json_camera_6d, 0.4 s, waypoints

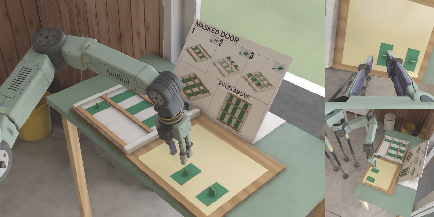R 48 125 1155, 18 70 69, 79 31 -53, 34. Camera 854, -1 -82 -58
{"arm": {"position": [0.048, 0.125, 1.155], "rotation": [0.586, -0.637, 0.500, 0.790, 0.314, -0.526], "gripper": 0.034}}

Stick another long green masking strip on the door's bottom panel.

{"arm": {"position": [0.067, 0.148, 1.153], "rotation": [0.724, -0.595, 0.349, 0.653, 0.428, -0.624], "gripper": 0.034}}
